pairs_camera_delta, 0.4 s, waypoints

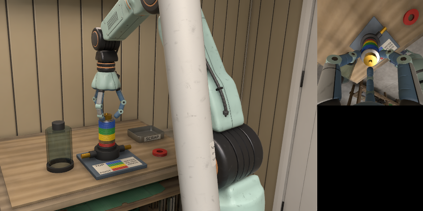R -177 31 1006, -4 97 25, 72 20 -66, 50, tips 0 -33 146, 29 16 147, -29 17 146. Base. Camera 1275, 4 -97 -24

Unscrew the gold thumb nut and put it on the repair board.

position x=+0 y=+0 z=+0 rotation rx=+0.0 ry=-0.1 rz=+0.0 grip=-14 thumb thumb_x=+0 thumb_y=+9 thumb_z=+1 index index_x=-7 index_y=-4 index_z=+0 middle middle_x=+7 middle_y=-4 middle_z=+1 | base forward=+0 left=+0 turn_left=+0.0
